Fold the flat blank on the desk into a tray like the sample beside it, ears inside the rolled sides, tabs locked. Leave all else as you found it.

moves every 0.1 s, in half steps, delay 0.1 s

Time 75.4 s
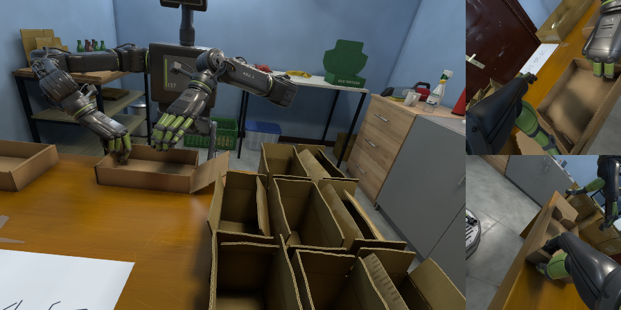C528 R429589401506600499600494498004t516538624i523557623m505557625r490543554l478541551e354541457 L473566389497600494544507590096t515536606i521370607m504369609r487369604l470376585e548541452

hold
Lt500499501i500501502m500501500
Lt500495505i501507507m501504503r500511506l500501501
Lt502487511i502512511m502512510r500547510l501520515
Lt501481514i503518513m502518514r502581485l505561516
Lt500482511i502517510m501519512r502572460l508579486
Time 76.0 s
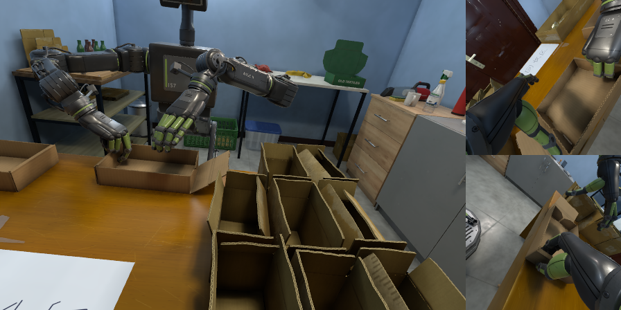C528 R429589401506600499600494498004t516538624i523557623m505557625r490543554l478541551e354541457 L473566389497600494544507590096t516528615i523379616m505377616r486404614l471390597e548541452

Lt500488506i501512506r505536455l507557458
Lt499495502r502508475
Ll501503484
Lt499498501i500503501m500503501l501500495
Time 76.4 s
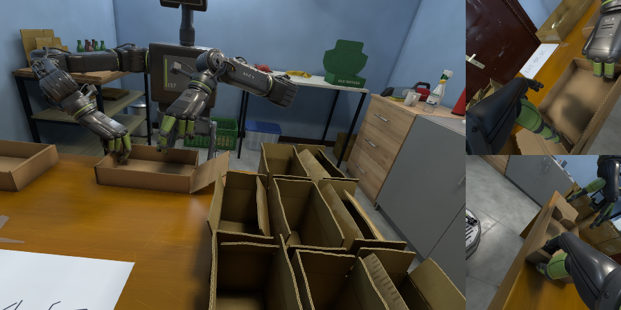C528 R429589401506600499600494498004t516538624i523557623m505557625r490543554l478541551e354541457 L473566389497600494544507590096t516513623i524393624m506393625r490459567l478461563e548541452

L490500489498510501500t500488501i500516501m500513500r500500499e496492497
L476494478497524504500
L464492471498534505500t500487501i500511500m501512500
L455494471498536505500i500501500m500503500
